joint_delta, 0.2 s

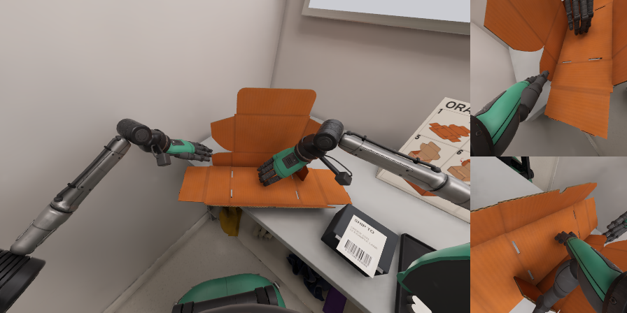R joints 36 67 -39 122 70 -72 -64, 437 -250 837, 40 -34 -85, -12 90 -42, 96, tips 14 -36 106, 21 130 107, 4 130 108, -13 131 104, -31 125 84. L joints 43 33 -38 102 57 -77 -15, 504 89 837, -4 6 -100, -54 84 8, 28, tips 56 -104 74, 27 -140 101, 4 -153 102, -18 -144 97, -40 -124 84. Torso joints 230. Base. Head -9 40. Camera 142 -13 1279, 66 -12 -74, -15 -99 2

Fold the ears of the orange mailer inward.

R498490482497460493510500t503501502i509500501m500500501r500500500l500501499 L532464477457527491431501t500500500i501496495m500501501r500500500l500499499 B500500500
